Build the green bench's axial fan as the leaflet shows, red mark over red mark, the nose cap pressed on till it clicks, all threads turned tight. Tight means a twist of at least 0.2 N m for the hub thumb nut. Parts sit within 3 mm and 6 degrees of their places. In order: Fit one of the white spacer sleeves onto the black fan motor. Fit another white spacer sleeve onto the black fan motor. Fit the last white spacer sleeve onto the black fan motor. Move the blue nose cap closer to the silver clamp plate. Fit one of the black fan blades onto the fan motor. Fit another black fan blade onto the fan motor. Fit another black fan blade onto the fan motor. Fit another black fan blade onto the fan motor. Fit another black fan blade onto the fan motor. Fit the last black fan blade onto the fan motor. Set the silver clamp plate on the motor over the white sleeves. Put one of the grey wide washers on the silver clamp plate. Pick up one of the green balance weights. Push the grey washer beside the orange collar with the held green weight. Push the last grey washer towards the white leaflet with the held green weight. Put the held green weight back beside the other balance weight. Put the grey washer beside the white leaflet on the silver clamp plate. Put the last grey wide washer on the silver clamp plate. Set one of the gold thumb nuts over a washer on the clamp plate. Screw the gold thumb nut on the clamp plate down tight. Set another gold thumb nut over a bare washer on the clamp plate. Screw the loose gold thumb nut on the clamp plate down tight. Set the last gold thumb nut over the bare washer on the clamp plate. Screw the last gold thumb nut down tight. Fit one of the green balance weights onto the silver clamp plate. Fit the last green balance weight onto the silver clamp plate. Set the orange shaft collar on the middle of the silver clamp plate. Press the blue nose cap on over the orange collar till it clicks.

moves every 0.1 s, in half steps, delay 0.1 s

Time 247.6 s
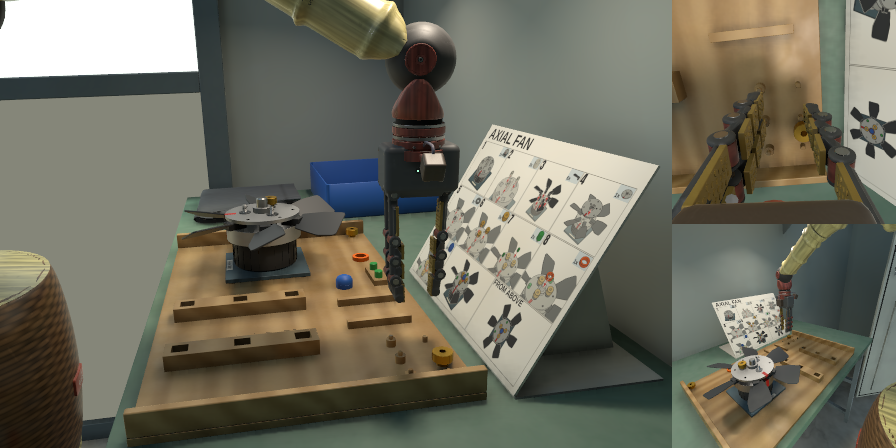C516 R524573421499600501599501512036e430459434

R525530456498494498500
R509532485
R500518502
hold
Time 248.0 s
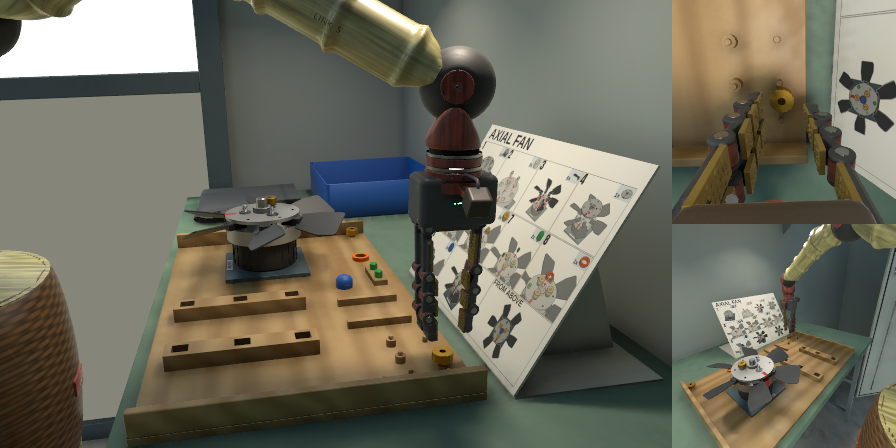C516 R531580411499600501599501517036e436467428

R496496502
hold
hold
hold
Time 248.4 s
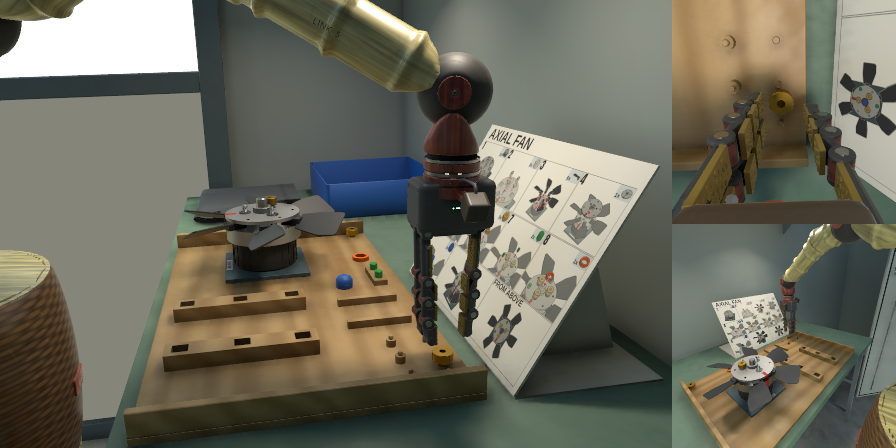C516 R531581411500600500599500517036e436467429

R498496504
R496496506
hold
hold
hold
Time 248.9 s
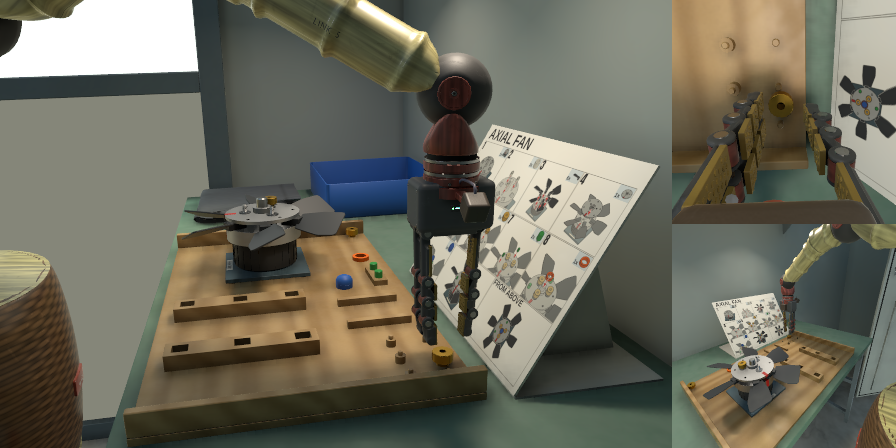C516 R530581412500600500599500517036e436467429

R496514500500496500500
R494530498500492500500
R494538498
R498528500
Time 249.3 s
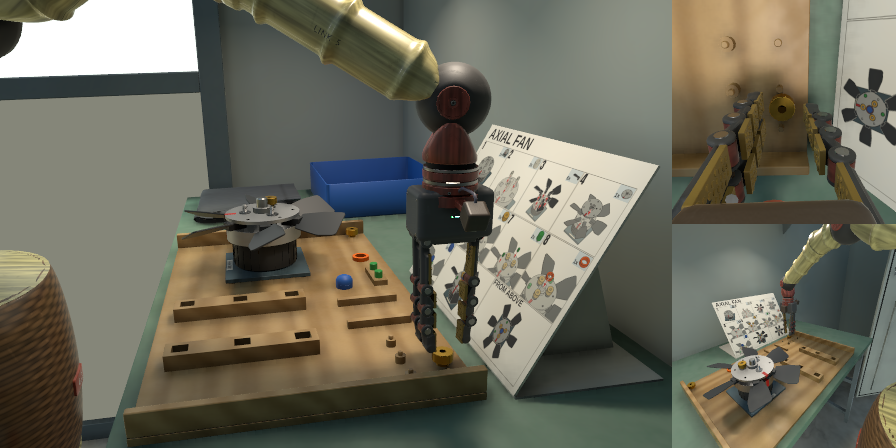C516 R530585411500600500598500520036e437469429

R498514500
hold
hold
R498496502500500498484
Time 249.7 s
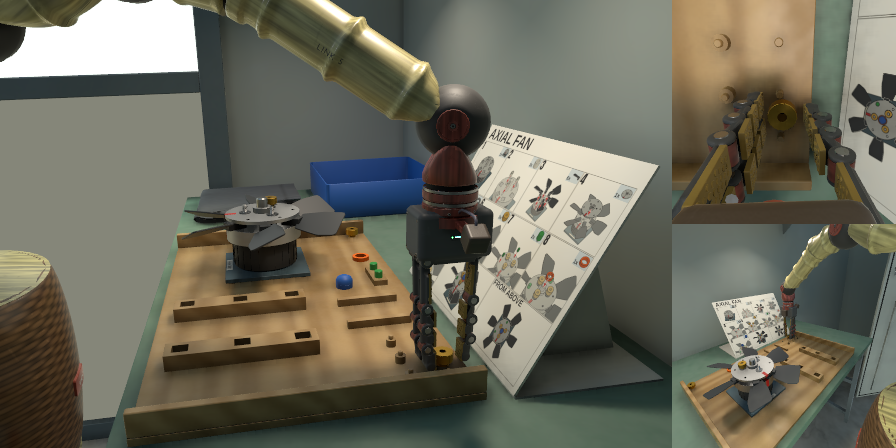C516 R530589411500600500598500520036e438471428

R498496502
hold
hold
hold
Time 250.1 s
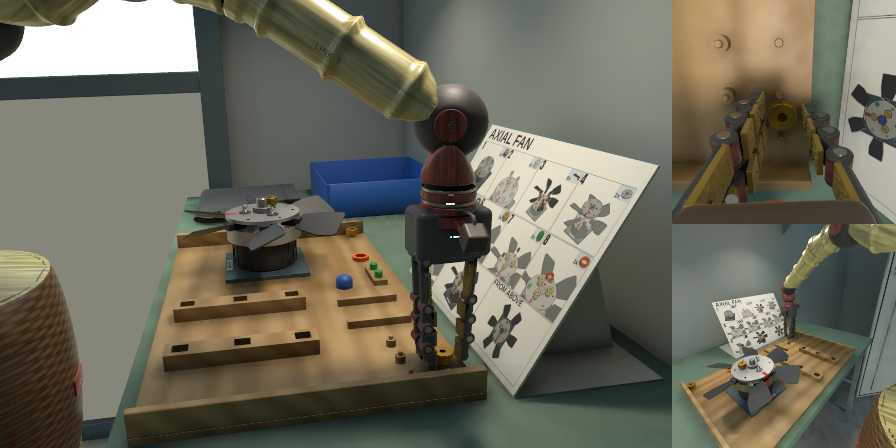C516 R530589411500600500598500520030e438471428

hold
hold
R498496502500500500495
hold
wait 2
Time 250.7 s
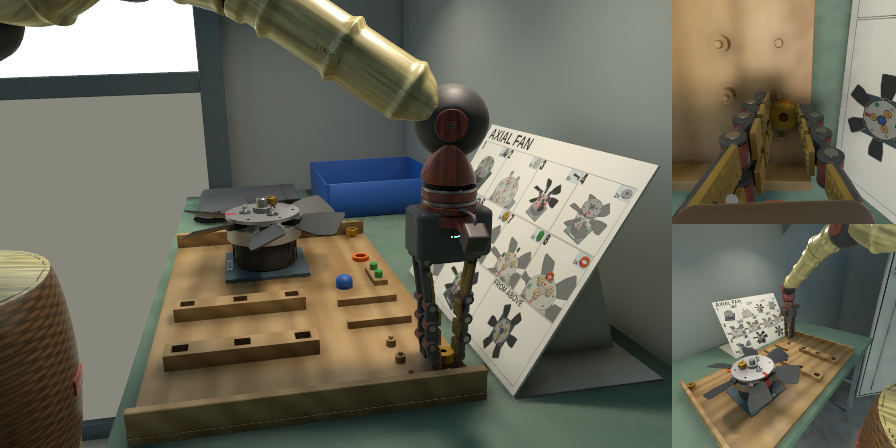C516 R530589411500600500598500520024e438471428

hold
hold
hold
R496478500
R494458504
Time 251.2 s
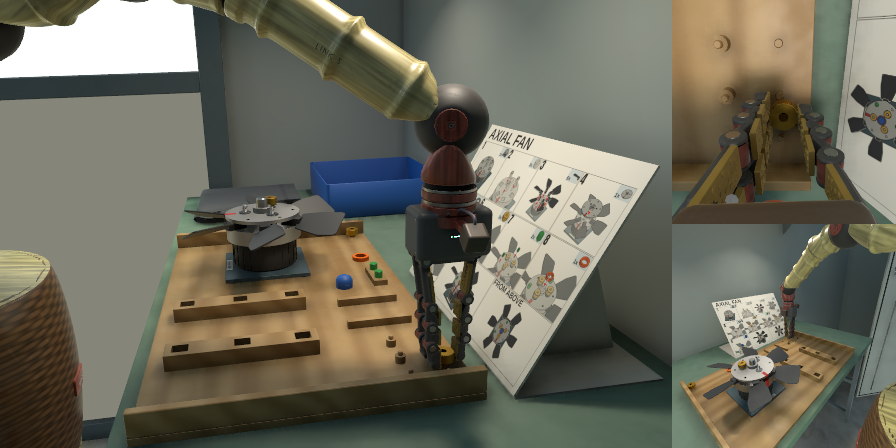C516 R530589411500600500598500520023e438471428

R478446528500494500500
R458450555500488502500
R447454574500482500500
R444460582500480500500
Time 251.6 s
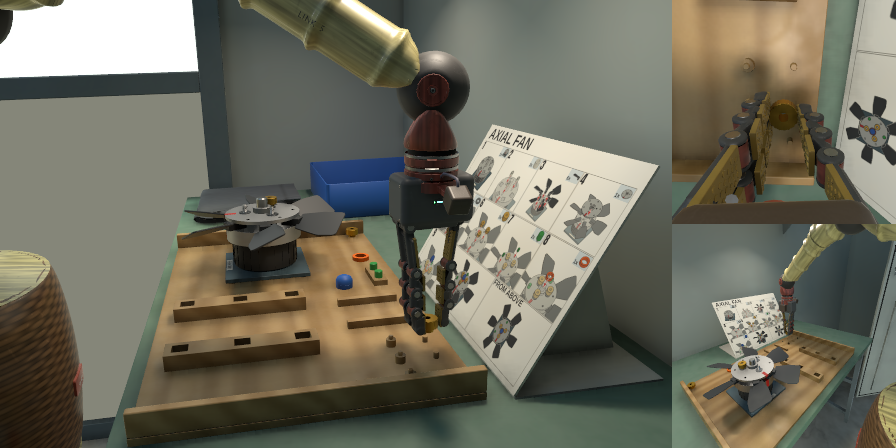C516 R525579419501600500596499526023e432463432

R442464582500480502500
R439466580500478502500
R441466580500476502500
R440464582502476502500
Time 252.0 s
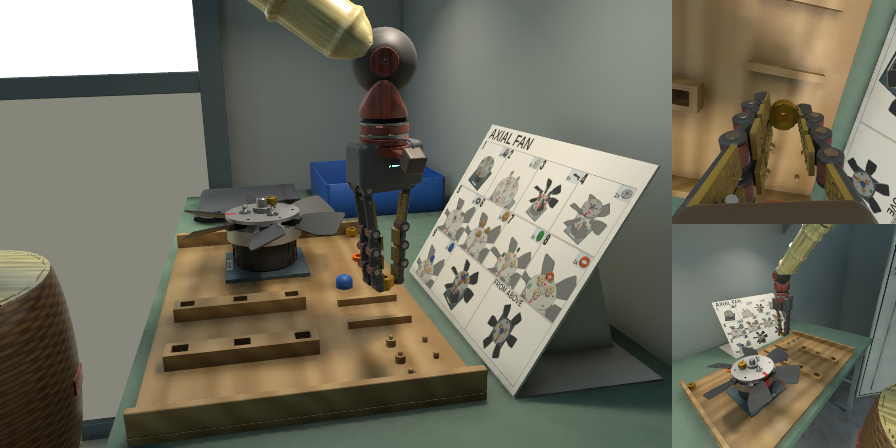C516 R512572437501600499591499542023e422451440

R440466584502476502500
R440466582500476502500
R442464582500474502500
R442464582502474502500
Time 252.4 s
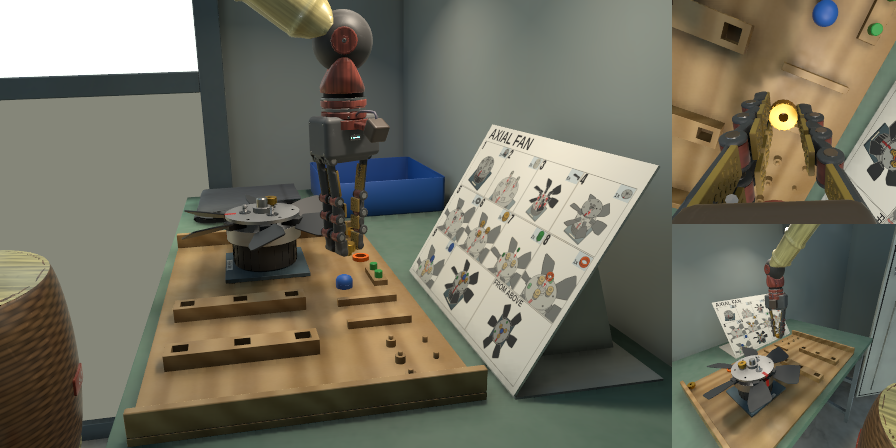C516 R500565455501600499582500557023e410443448

R441466580502474502500
R441468580502476502500
R442470582502476502500
R440472582500476502500
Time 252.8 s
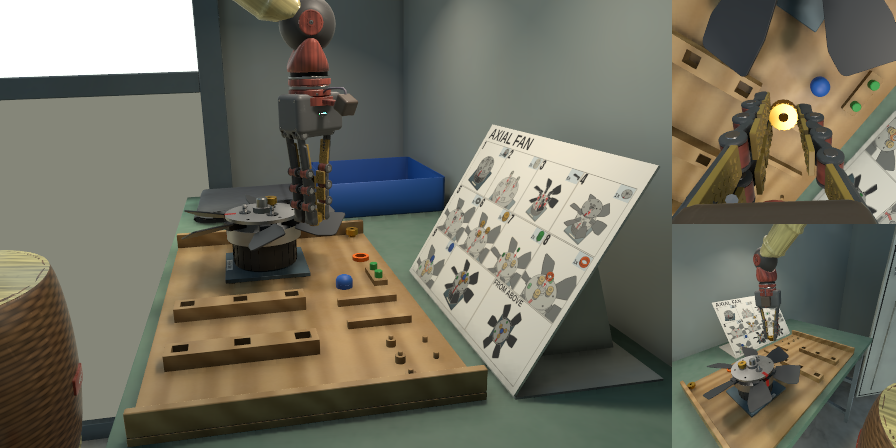C516 R486558475500600500568500573023e397435455

R440474582500478502500
R441474580502480502500
R445476576502482500500
R449484570502486500500
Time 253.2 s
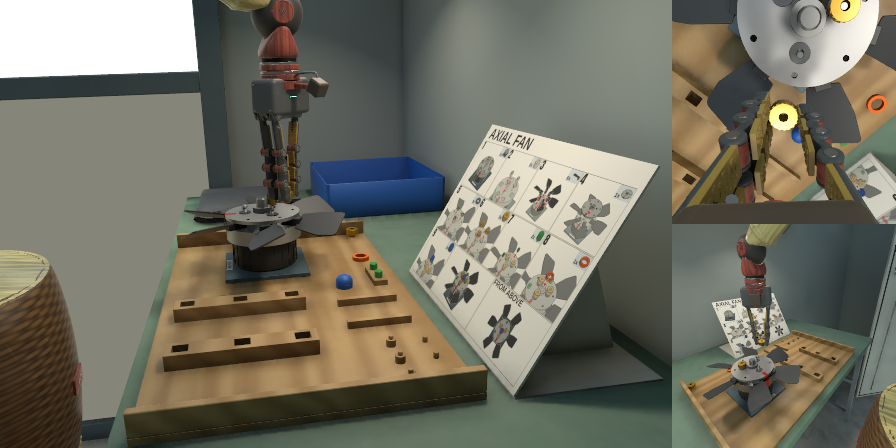C516 R475554491500600499557500582023e389433459

R465502549502490502500
R482520523
R494518504502498502500
hold
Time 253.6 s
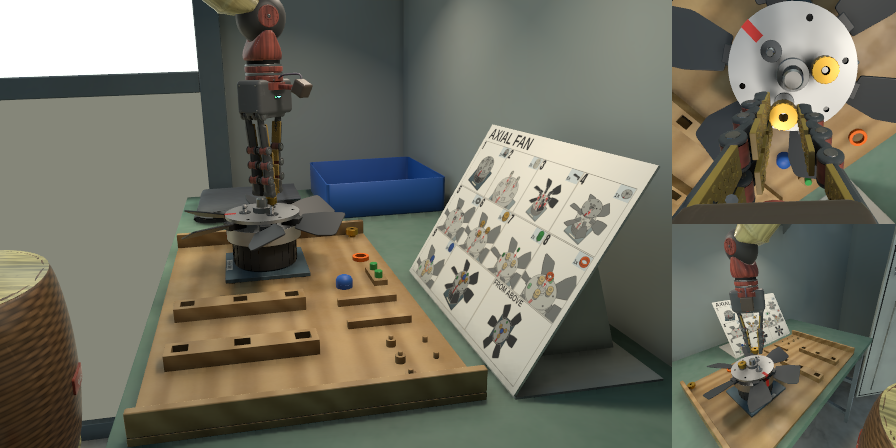C516 R468556500500600500552500585023e386432462

hold
R498494498
hold
hold
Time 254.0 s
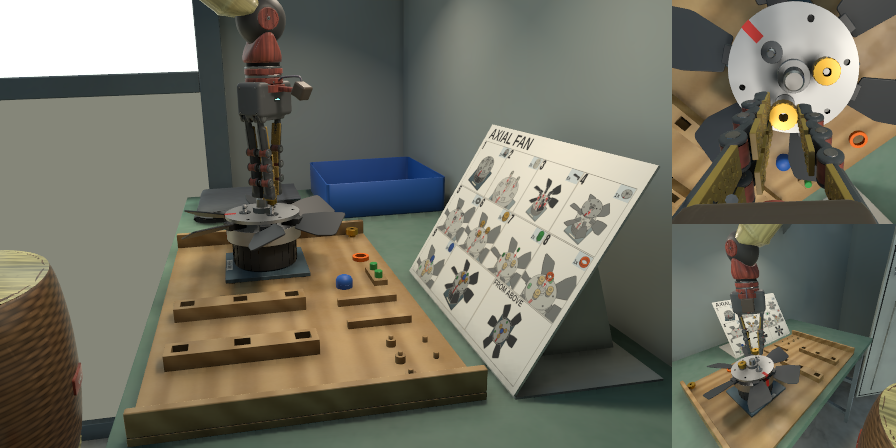C516 R468556500500600500552500586023e386432462

hold
R500496494
R500496494
hold
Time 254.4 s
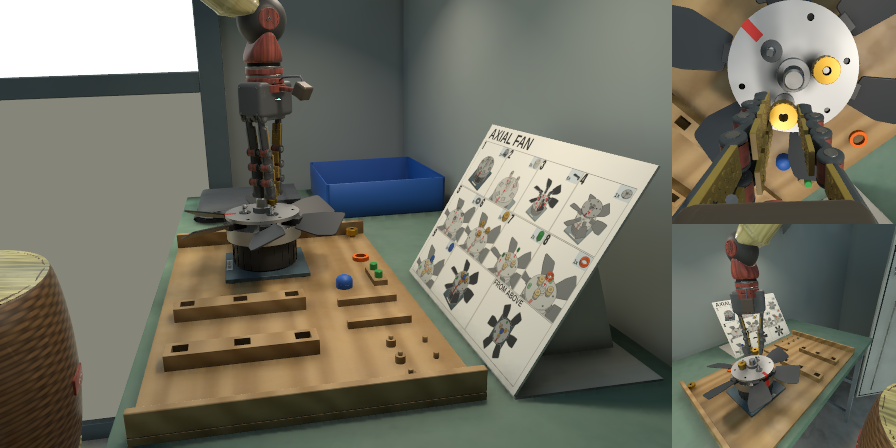C516 R468556500500600500552500586023e386432462

hold
R500498498
R500502498
R498506498
R498508498
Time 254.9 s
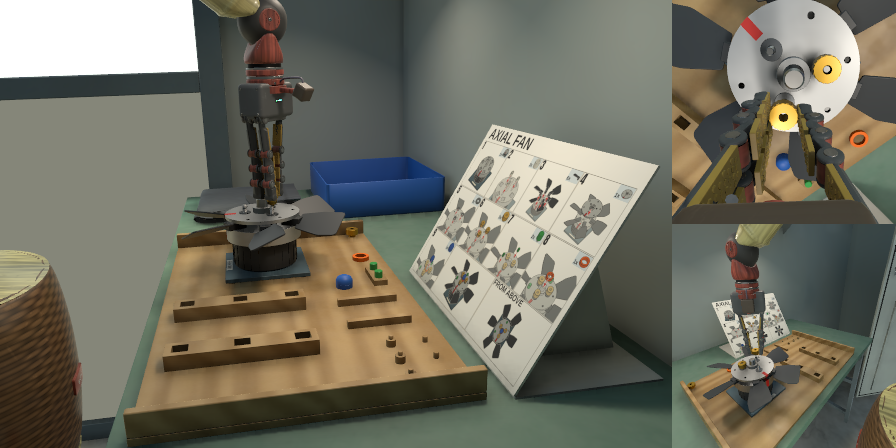C516 R469556500500600500552500586023e387432462

R500508498
R500508498
R498508498
R498508496
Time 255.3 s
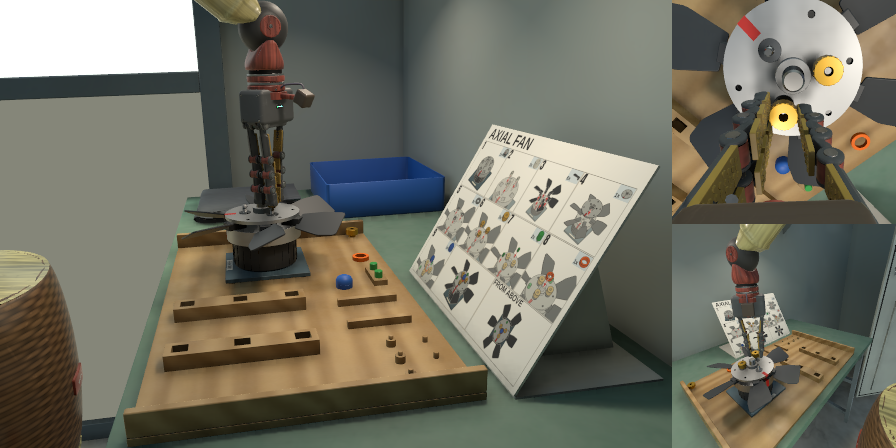C516 R469559500500600500552500586023e388433463

R498508496
R498506498
hold
hold
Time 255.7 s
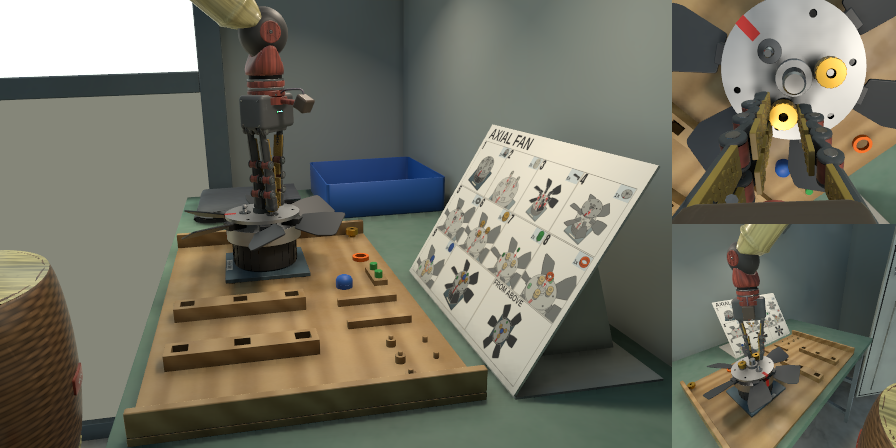C516 R469561500500600500552500586023e389434463

R498500498500524500500
R498500498500542500510
R498500498500532500506
hold
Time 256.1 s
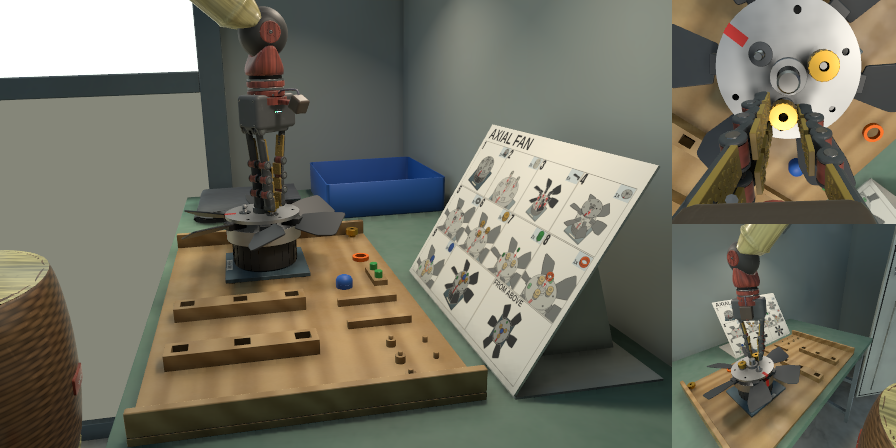C516 R469561500500600500566500575023e389434463

hold
hold
hold
R500496494
R513496483
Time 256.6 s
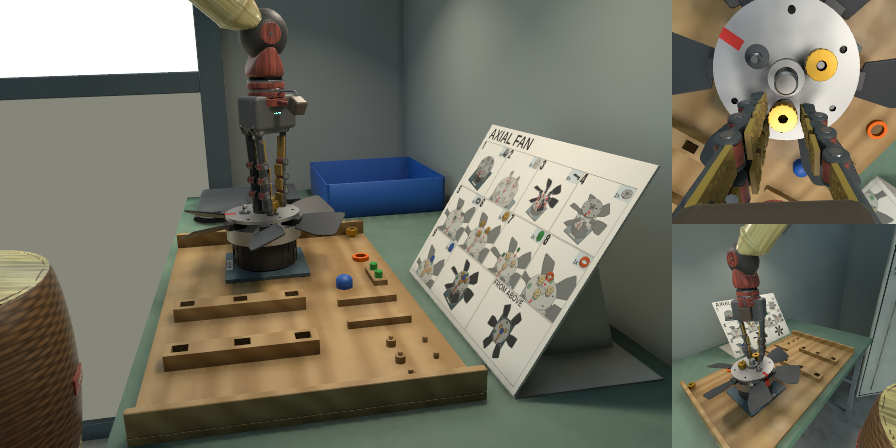C516 R469561500500600500568500573030e389434463

R526496472
R525496480
R512496499
R491496515
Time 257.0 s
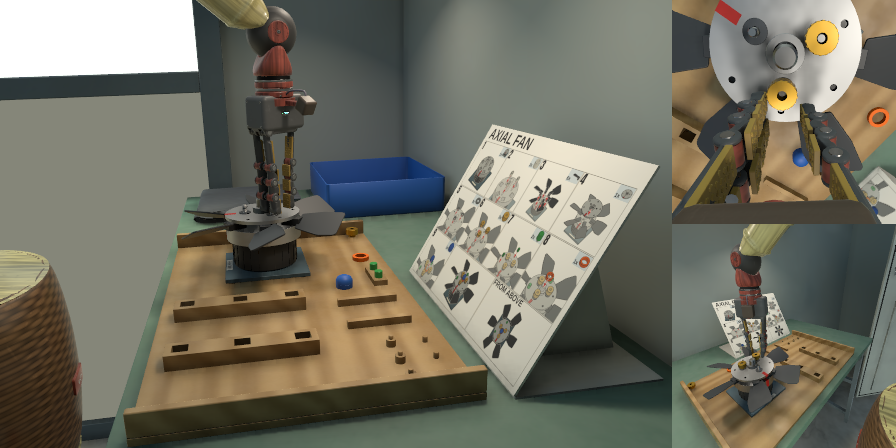C516 R473561496500600500568500573030e391435462

R478496524
R472496530
R472496526
R477496510
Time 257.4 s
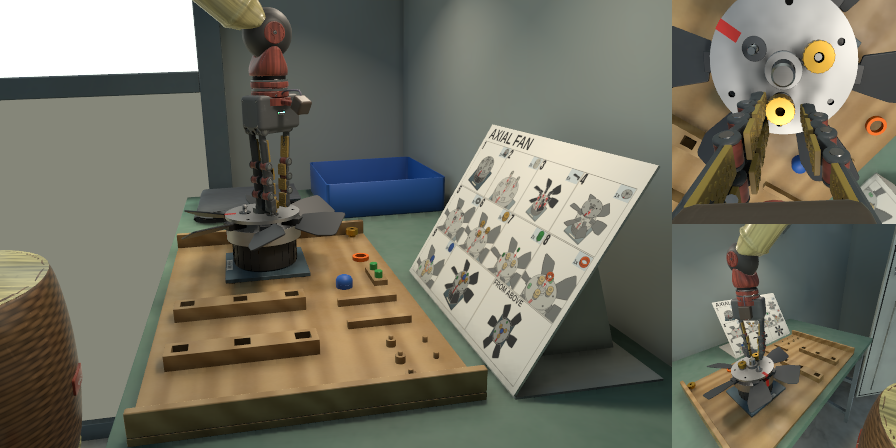C516 R469561501500600499568501573030e389434464

R483496491
R497496480
R508496477
R514498475
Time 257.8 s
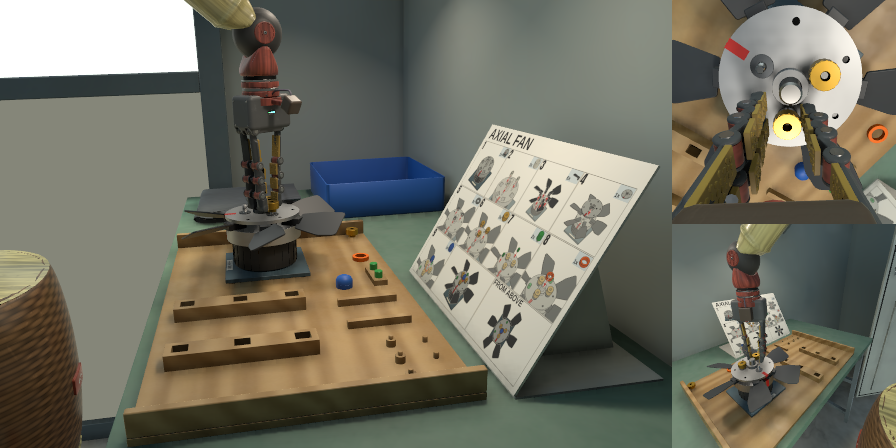C516 R467561500500600500568499573031e388433462

R516498477
R521498484
R524496494
R507496512
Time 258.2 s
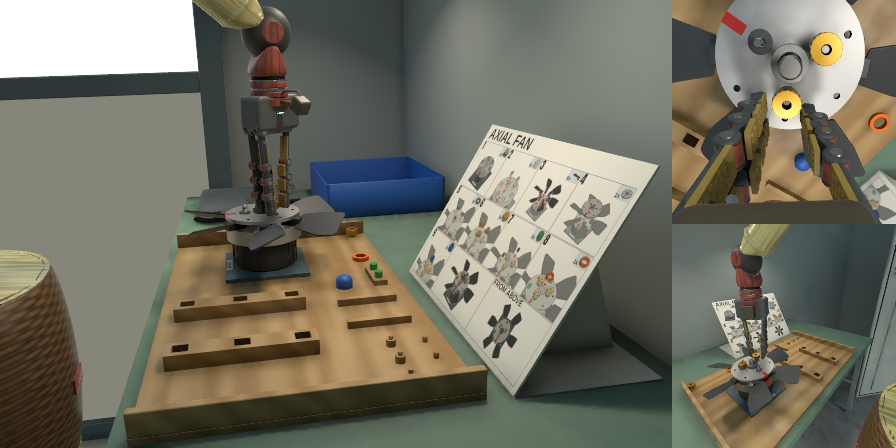C516 R471561497500600501568500573030e390434462

R483498521
R474496528
R472496526
R477498510
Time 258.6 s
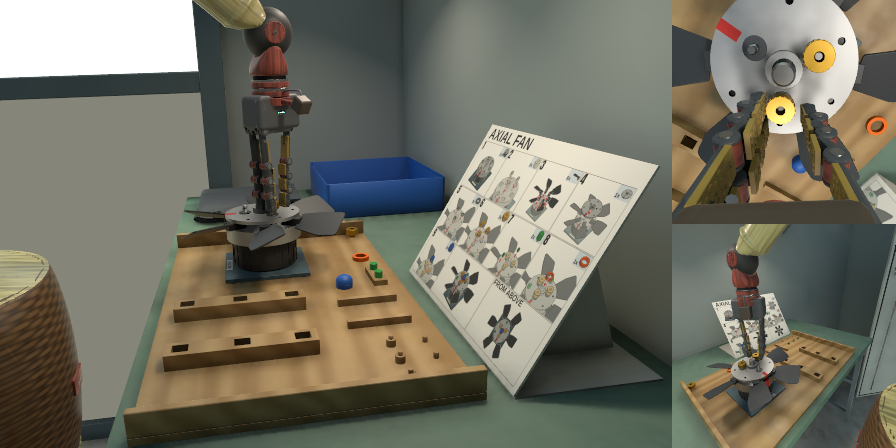C516 R470561500500600500568501573030e390434463

R483498491
R497496480
R508496477
R514498477
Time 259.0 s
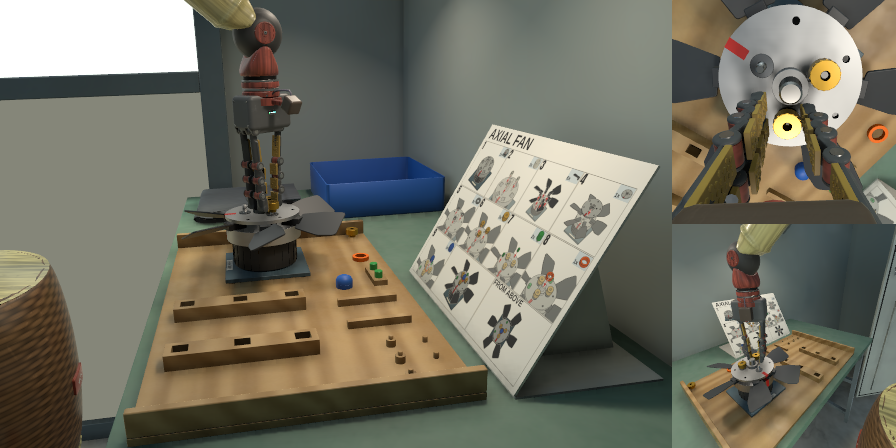C516 R467561500500600500568500573030e387433463

R516498477
R521498484
R524496494
R507496510
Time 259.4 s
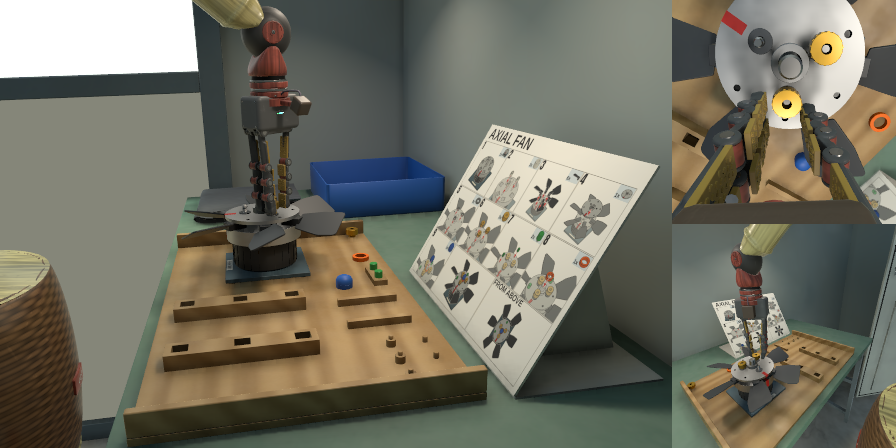C516 R471561497500600501568500573030e390434462

R483498521
R472496530
R472496528
R477496510
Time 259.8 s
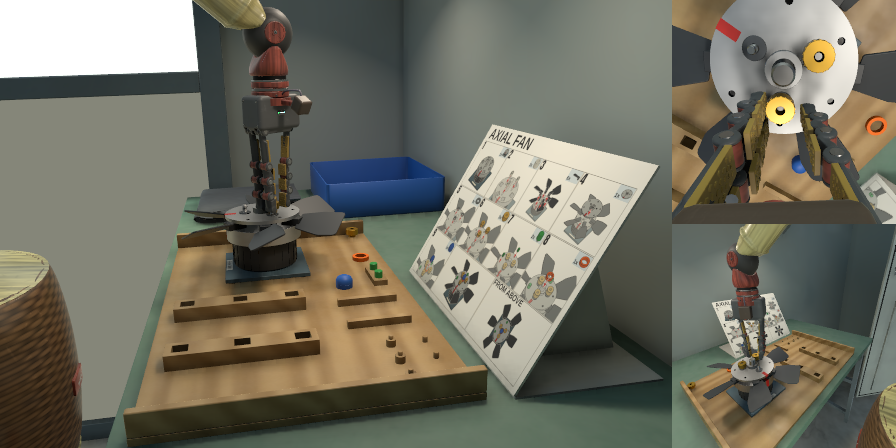C516 R469561501500600500568501573030e389434464

R483496491
R497496480
R508496477
R514498477
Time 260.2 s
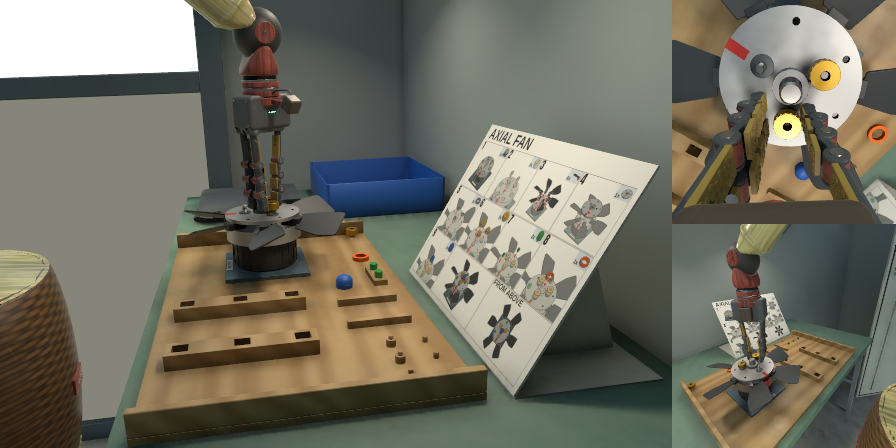C516 R467561500500600500568500573030e388433462

R516498477
R521498484
R524498494
R507496510
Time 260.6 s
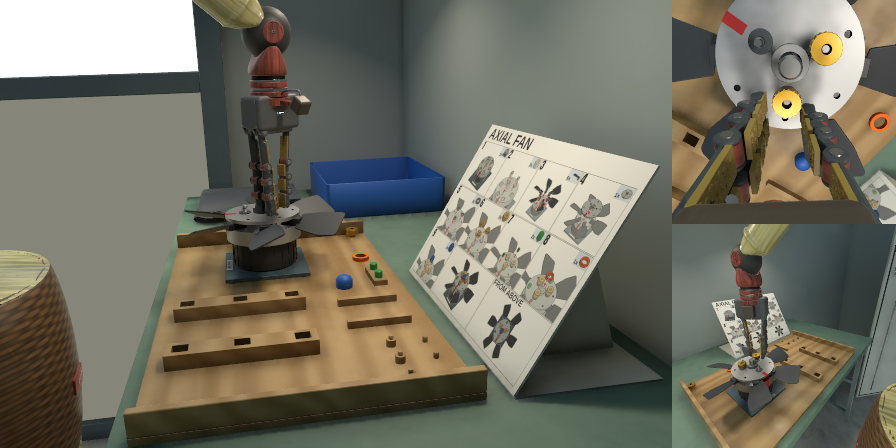C516 R472561497500600500568500573030e391434462

R483498521
R472496530
R472496528
R483496517
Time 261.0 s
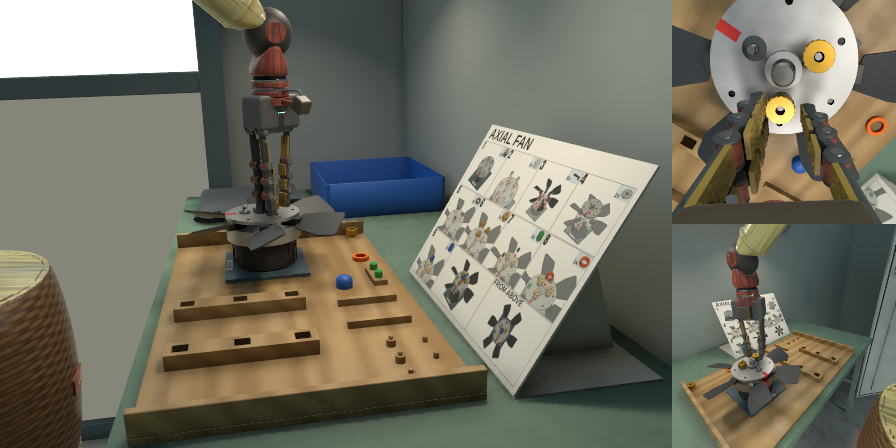C516 R470561500500600500568501573030e390434464

R494496506
hold
hold
R494496494
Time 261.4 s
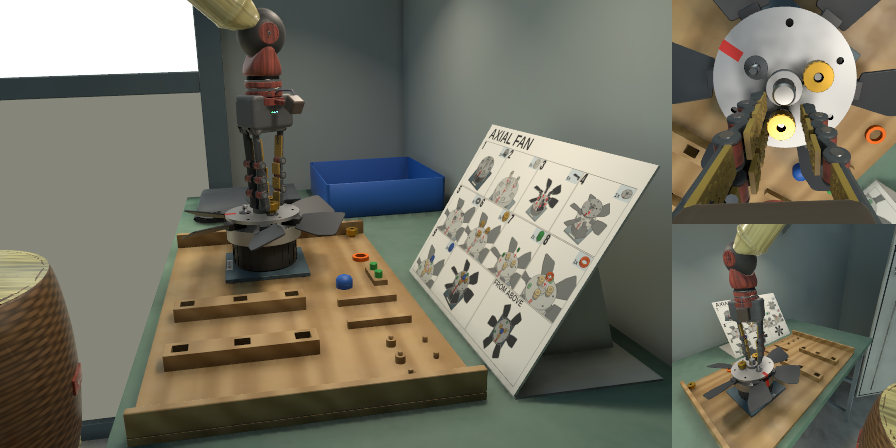C516 R467561502499600499568501573030e389434464

R489496487
R497496480
R508496477
R514496475
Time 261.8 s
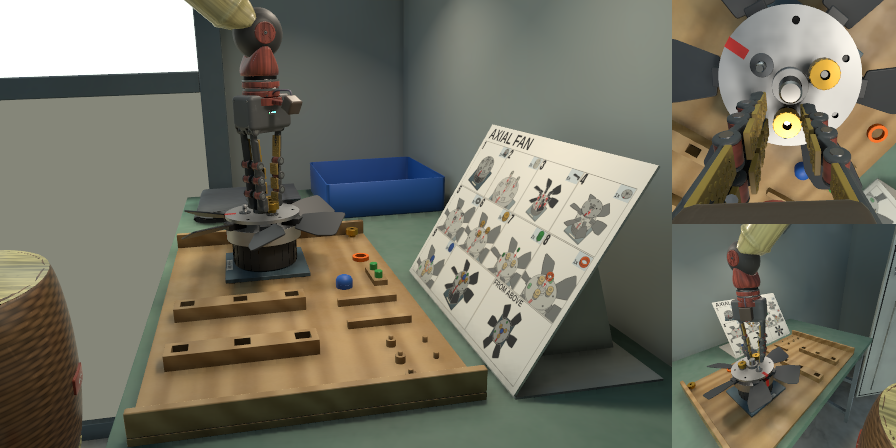C516 R467561500500600500568500573031e387433463

R516496477
R521496484
R524498494
R507498510
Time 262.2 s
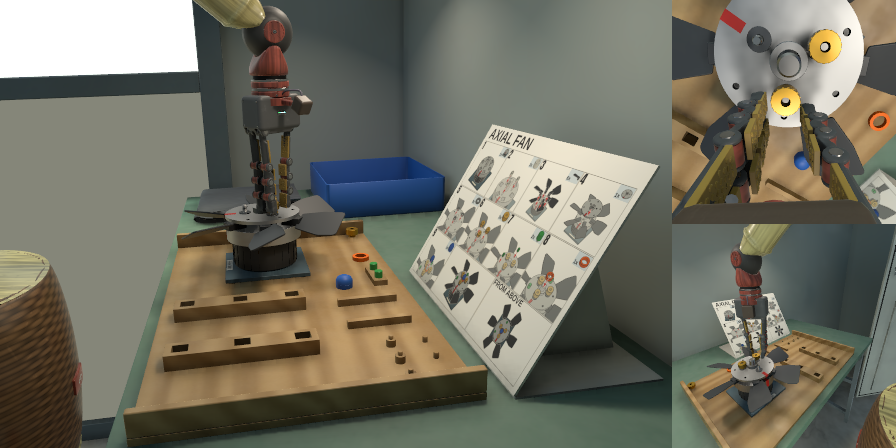C516 R472561497500600501568500573030e390434462

R483498521
R474496528
R472496526
R477496512
